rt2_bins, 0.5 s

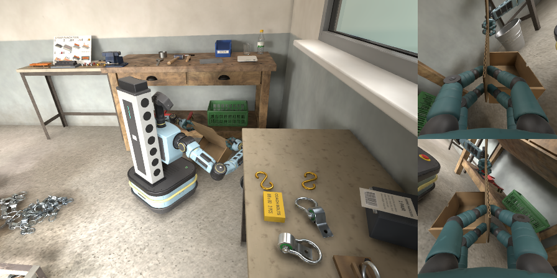R 439 -291 394, 18 97 -17, 79 -4 61, 0, tips 18 -6 130, 19 7 130, -19 7 131, -19 -7 130. L 441 103 394, 17 -97 -18, -78 -2 -62, 0, tips 19 5 130, 19 -9 130, -19 -8 131, -19 6 130. Base. Camera -823 -1294 1327, 63 60 -49, 68 -73 -4

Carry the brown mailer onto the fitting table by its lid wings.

0 131 114 159 131 188 116 255 128 128 128 128 128 128 128 128 128 128 128 128 131 114 159 124 189 140 255 128 129 129 128 129 127 128 129 127 128 128 128 128 128 128
